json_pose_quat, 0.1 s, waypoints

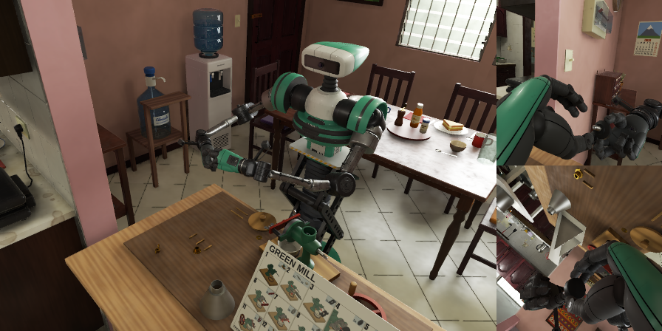R 494 -205 282, 26 81 52, 30 45 -84, 25, tips 15 27 124, 24 66 125, 7 68 125, -10 42 56, -22 42 51. L 516 -137 323, -28 -81 -52, -65 56 -52, 30, tips 15 -24 125, 23 -69 126, 6 -70 126, -10 -40 66, -21 -39 60. Base. Camera 1319 763 1026, -62 -58 -52, -70 72 4
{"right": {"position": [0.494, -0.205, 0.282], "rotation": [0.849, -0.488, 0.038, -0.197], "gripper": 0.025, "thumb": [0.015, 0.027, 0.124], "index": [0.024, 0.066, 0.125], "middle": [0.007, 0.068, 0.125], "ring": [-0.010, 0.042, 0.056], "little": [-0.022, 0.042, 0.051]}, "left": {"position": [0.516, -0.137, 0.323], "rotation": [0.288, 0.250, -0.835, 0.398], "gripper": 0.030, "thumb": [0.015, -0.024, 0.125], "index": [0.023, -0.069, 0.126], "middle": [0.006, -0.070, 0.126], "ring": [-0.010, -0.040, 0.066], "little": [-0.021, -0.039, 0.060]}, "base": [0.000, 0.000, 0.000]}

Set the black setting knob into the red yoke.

{"right": {"rotation": [0.850, -0.487, 0.037, -0.196], "gripper": 0.011, "thumb": [0.016, 0.044, 0.119], "index": [0.023, 0.058, 0.123], "middle": [0.006, 0.059, 0.122], "ring": [-0.011, 0.042, 0.056], "little": [-0.021, 0.042, 0.051]}, "left": {"rotation": [0.284, 0.250, -0.837, 0.396]}, "base": [0.005, 0.019, 0.000]}
